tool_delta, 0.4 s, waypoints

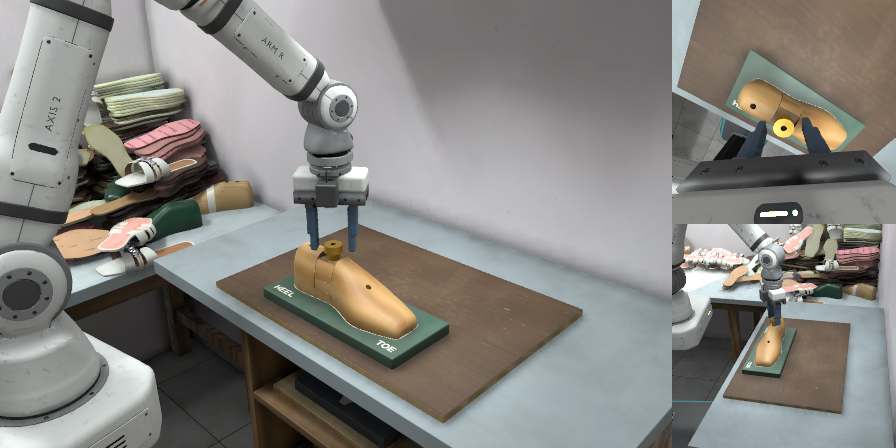R -20 439 935, 0 100 0, 99 0 -17, 50. Camera 568, -1 40 92, 100 4 0

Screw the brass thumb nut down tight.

R487486444490508500500
